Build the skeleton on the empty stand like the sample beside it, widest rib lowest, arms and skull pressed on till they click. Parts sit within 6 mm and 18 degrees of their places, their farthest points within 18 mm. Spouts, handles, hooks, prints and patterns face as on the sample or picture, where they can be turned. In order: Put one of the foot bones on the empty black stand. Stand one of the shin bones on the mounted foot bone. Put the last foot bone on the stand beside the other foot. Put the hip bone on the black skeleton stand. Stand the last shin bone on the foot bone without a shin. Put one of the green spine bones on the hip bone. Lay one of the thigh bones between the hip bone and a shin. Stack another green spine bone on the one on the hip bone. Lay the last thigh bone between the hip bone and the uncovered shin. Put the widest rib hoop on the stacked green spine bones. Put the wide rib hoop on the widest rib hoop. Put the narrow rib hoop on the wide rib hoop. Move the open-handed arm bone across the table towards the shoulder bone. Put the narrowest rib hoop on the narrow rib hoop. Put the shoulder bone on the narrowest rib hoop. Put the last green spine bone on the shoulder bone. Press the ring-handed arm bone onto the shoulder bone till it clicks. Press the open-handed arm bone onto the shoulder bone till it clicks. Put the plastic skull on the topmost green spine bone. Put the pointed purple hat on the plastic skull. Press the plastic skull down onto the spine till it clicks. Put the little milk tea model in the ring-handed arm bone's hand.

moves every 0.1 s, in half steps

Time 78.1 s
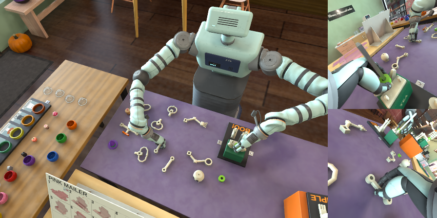C556 R474771376500600500590500457008t513529605i519550606m504548606e451726456 L567744361473594519570506571023t512477604i517442606m503441607e665699395

R508486503 Lt500495499i500501500m500502500
R517474504 Lt500501500i500501500m500501500
R534462504 L498496501i500499500m500499500
R555456503 L498496501t500501500i500498500m500498500
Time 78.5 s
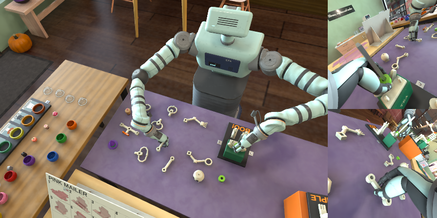C556 R480765376499600500590500457008t515528606i519550605m504547605e451725457 L566744361473594519570506571026t512479604i517441606m503440607e665699395

R574454502 L503484497t500502500i500497500m500497500
R587454503 L506470489499500498500t500503500i500497500m500497500
R589458504 L501466476495506491500t500507500i500495499m500495499
R591460503499498498500 L495468465488512485500t500505501m500497499
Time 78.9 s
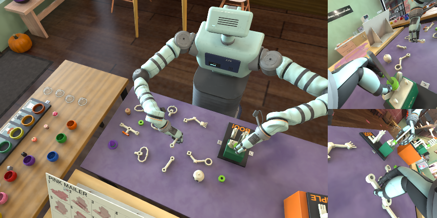C556 R499756376499600499590501457008t515528606i519550605m504547605e452721453 L567739357478596518573505568035t512483604i517436605m503436606e663697394

R593462503 L489474461485518482500i500498500
R593462503 L487482460483520479500m500500499
R594462505500498500500 L487488460481518479500
R594462505 L486492463483516483500t501500500
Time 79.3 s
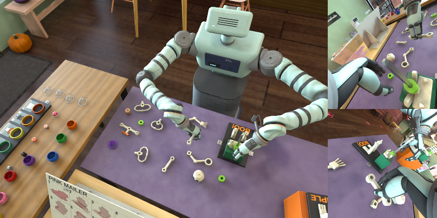C556 R520748377499600500591501458008t515528606i519550605m504547605e458717446 L565736347494600507582501557038t512485605i517435606m503435605e655698388

R594464505 L486494469484512487500
R594464505 L488498475488510490500
R594464505499498498500 L492498486
R596466504 L498496494497502499500
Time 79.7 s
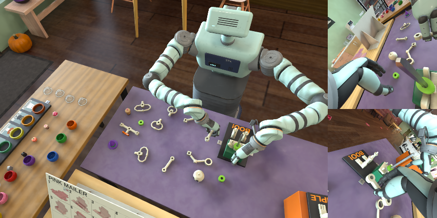C556 R538742377499600500591500459008t515528606i519550605m504547605e468712437 L563736341500600501586499552037t513485605i517435606m503435605e649699385

R596472504
R594478505 L499496503
R587488503
R574500504500498500500
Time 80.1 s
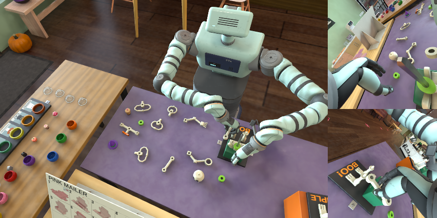C556 R561738377499600500591501459008t515528606i519550605m504547605e482707430 L563736341500600500586499551037t513485605i517435606m503435605e649699385

R551514504
R527522504
R510516503
R503506503
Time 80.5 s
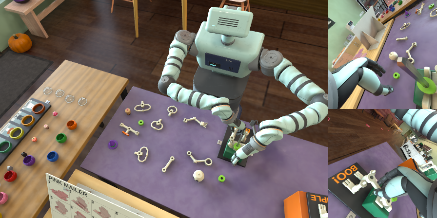C556 R567742377499600500592501460008t515528606i519550605m504547605e488709428 L563736341500600501586499552037t513485605i517435606m503435605e649699385

hold
R499498503
hold
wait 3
R497496503
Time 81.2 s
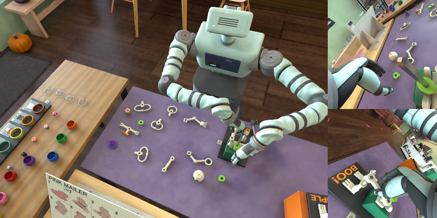C556 R567742377499600500592500460008t515528606i519550605m504547605e488710428 L563736341500600501586500552037t513485605i517435606m503435605e649699385

L497496503
hold
hold
hold
R500498504501492502500
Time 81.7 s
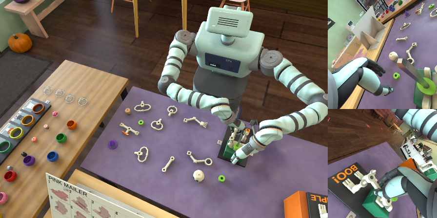C556 R567742377499600500592501460008t515528606i519550605m504547605e487710428 L563736341500600501586500552037t513485605i517435606m503435605e649699385

R499500503501482504500
R499502503500478504500
R501502502500480504500
R501500502501488502500
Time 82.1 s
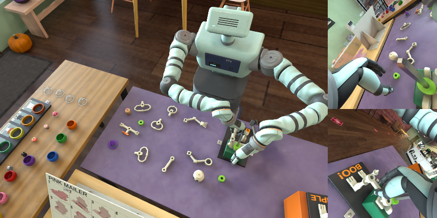C556 R567743377496600500596504474008t515528606i519550605m504547605e491710427 L563736341500600501586500552037t513485605i517435606m503435605e649699385

R499500503
R499504503e505498502
R499506503e505498502
R500504504e504506500
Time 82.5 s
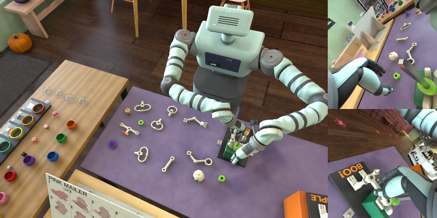C556 R567744377496600500597504475008t515528606i519550605m504547605e491710428 L563736341500600500586500552037t513485605i517435606m503435605e649698385

R500508504
R499506503
R499506503
R500504504
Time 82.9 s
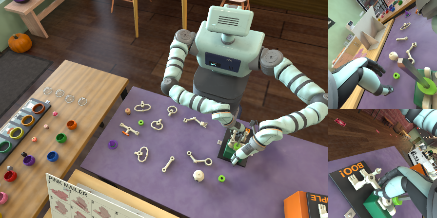C556 R567747377496600500597504475008t515528606i519550605m504547605e491712428 L563736341500600501586499552037t513485605i517435606m503435605e649698385

R500504504
hold
R499500503
hold
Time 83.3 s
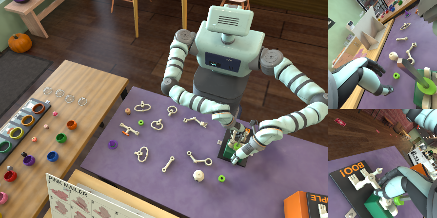C556 R567748377496600500597504475008t515528606i519550605m504547605e491712428 L563736341500600501586500552037t513485605i517435606m503435605e649698385

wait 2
Rt499505499m500496498
Rt500502500i500499500m500499500
Rt500499500i500501500m500501500
Rt500499500i500502500m500501500
Rt500498500i500502500m500502500
Rt500498500i500503500m500503500
Rt500494499i500506500m500506500
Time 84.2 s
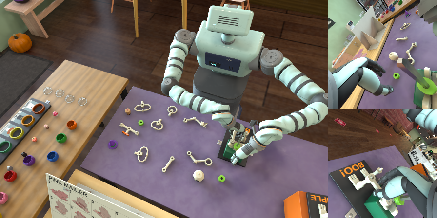C556 R567748377496600500597504475013t515526606i519553606m504550606e491712428 L563736341500600501586500552037t513485605i517435606m503435605e649698385

Rt499495499m500506500
Rt498497499i499502500
hold
Rt499501500
hold
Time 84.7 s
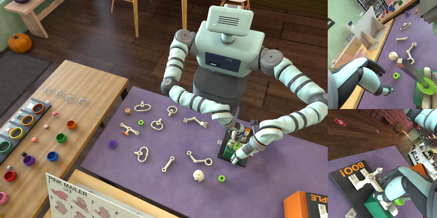C556 R567748377496600500597504475022t513522605i518557606m504556606e491712428 L563736341500600501586500552037t513485605i517435606m503435605e649698385

R497494503t500501500
R495482504
R491470504
R476460505500502500500
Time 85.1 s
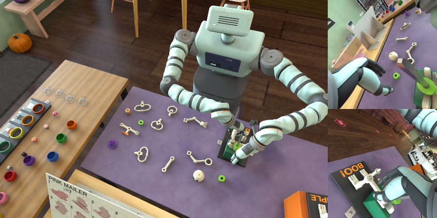C556 R565744377496600500597504475021t513522605i518556606m504556606e490711428 L563736341500600501586500552037t513485605i517435606m503435605e649698385

R455454506500506500500
R433458509500508500500
R416466509500510500500
R407476510500512500500
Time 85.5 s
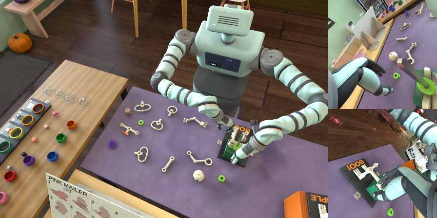C556 R550736378496600500595504468021t513522605i518556606m504556606e479706432 L563736341500600501586500552037t513485605i517435606m503435605e649698385

R404484511502512499500
R404490511502514499500
R404494511500516500500
R403496510500516500500
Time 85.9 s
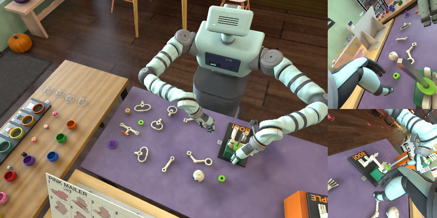C556 R531735380497600500591503459021t513522605i518556606m504556606e463706441 L563736341500600501586500552037t513485605i517435606m503435605e649698385

R403498510500516500500
R404498511499516498500
R404498511499516498500
R403498510500516500500
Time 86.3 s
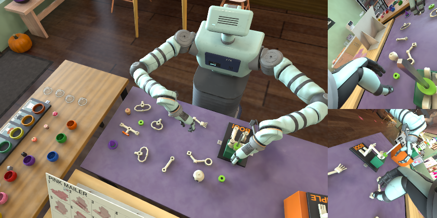C556 R507735382499600500585501447021t513522605i518556606m504556606e452707452 L563736341500600501586500552037t513485605i517435606m503435605e649698385

R403498510500516500500
R404500511500516500500
R404498511500514500500
R406498511500514500500
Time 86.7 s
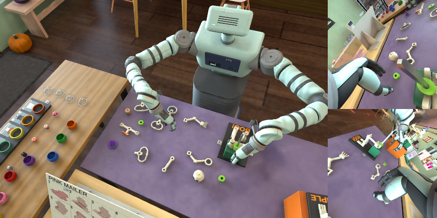C556 R485735384499600500578501437021t513522605i518556606m504556606e444707463 L563736341500600501586500552037t513485605i517435606m503435605e649698385

R407498510500514500500
R416498509500510500500
R426498507500508500500
R442498505
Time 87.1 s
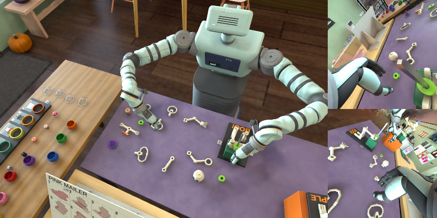C556 R467735385500600500573500431021t513522605i518556606m504556606e441707470 L563736341500600500586500552037t513485605i517435606m503435605e649698385

R459498505501504502500
R478498504
R491496504
R499496503498500501500
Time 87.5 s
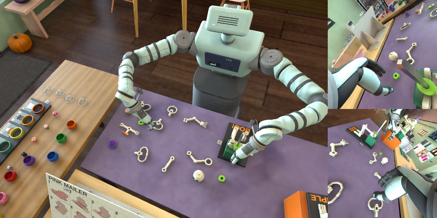C556 R462735386499600500572501431021t513522605i518556606m504556606e440707471 L563736341500600500586499552037t513485605i517435606m503435605e649698385

hold
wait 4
R503496501
hold
hold
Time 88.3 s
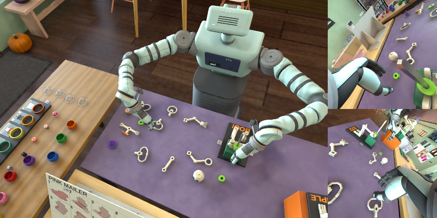C556 R463735386499600500572500431021t513522605i518556606m504556606e440707471 L563736341500600500586499552037t513485605i517435606m503435605e649698385

hold
B502504500
B508514500
B516527500
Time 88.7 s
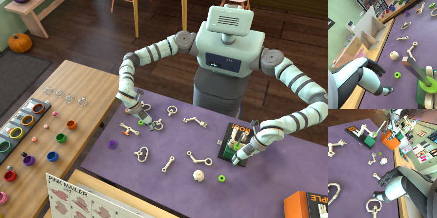C556 R463735384500600499572500431021t513522605i518556606m504556606e442707469 L563735340501600500586499552037t513485605i517435606m503435605e650698383

B522538500
B524543500
B524541500
B520534500
